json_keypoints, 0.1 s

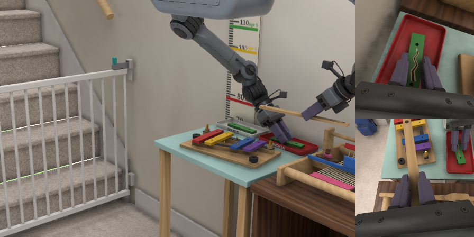R 321 -109 191, -11 72 -69, 99 15 0, 19. L 478 75 26, 7 -70 -71, -99 -10 0, 27. Base. Camera -933 -908 622, 64 71 -30, 74 -67 1
{"right": {"points": [333.9, -194.7, 273.5, 302.1, -111.7, 190.6, 340.4, -106.0, 190.6]}, "left": {"points": [469.9, 159.8, 110.9, 455.2, 73.0, 26.1, 501.6, 77.8, 26.0]}, "base": [0.0, 0.0, 0.000]}

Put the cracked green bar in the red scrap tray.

{"right": {"points": [334.0, -194.7, 273.5, 311.4, -110.2, 190.7, 331.2, -107.3, 190.7]}, "left": {"points": [469.7, 159.0, 109.7, 468.5, 74.3, 24.1, 488.4, 76.3, 24.1]}, "base": [-0.1, -0.1, 0.000]}
